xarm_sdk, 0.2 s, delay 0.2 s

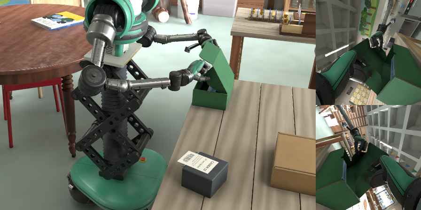R 436 -87 942, 64 55 -53, -12 76 64, 0, tips 11 35 123, 17 52 124, 7 45 63, -10 43 56, -22 42 51. L 438 90 943, 62 -59 -52, 15 74 -66, 0, tips 13 -36 123, 17 -53 124, 6 -45 64, -10 -43 57, -22 -41 51. Base. Camera 669 -1776 1710, -23 85 -48, 96 27 3
right.set_servo_cartesian([436.2, -86.5, 942.0, 129.8, 33.8, 155.6])
right.set_gripper_position(0)
right.move_thumb(11.5, 35.5, 122.9)
right.move_index(17.0, 52.2, 124.0)
right.move_middle(6.7, 45.1, 62.8)
right.move_ring(-9.8, 43.0, 56.1)
right.move_little(-22.1, 42.1, 51.3)
left.set_servo_cartesian([437.7, 90.2, 943.3, -128.5, 33.2, -157.1])
left.set_gripper_position(0)
left.move_thumb(12.5, -36.0, 122.6)
left.move_index(16.7, -52.8, 123.7)
left.move_middle(6.3, -44.6, 63.5)
left.move_ring(-10.1, -42.5, 56.6)
left.move_little(-21.5, -41.4, 51.4)
base.move(0.0, 0.0, 0.0)

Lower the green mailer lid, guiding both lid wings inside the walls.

right.set_servo_cartesian([424.9, -84.5, 916.9, 126.7, 38.9, 154.5])
right.move_thumb(20.5, 50.3, 118.9)
right.move_index(18.9, 41.2, 119.7)
right.move_middle(6.6, 44.6, 63.5)
right.move_ring(-9.9, 42.9, 56.5)
right.move_little(-21.8, 42.2, 51.5)
left.set_servo_cartesian([427.2, 89.2, 919.8, -125.2, 38.8, -155.8])
left.move_thumb(18.8, -48.8, 118.7)
left.move_index(18.5, -42.6, 119.4)
left.move_middle(6.3, -44.6, 62.6)
left.move_ring(-10.2, -43.0, 56.0)
left.move_little(-21.5, -42.3, 50.5)
base.move(0.0, 0.1, 0.0)
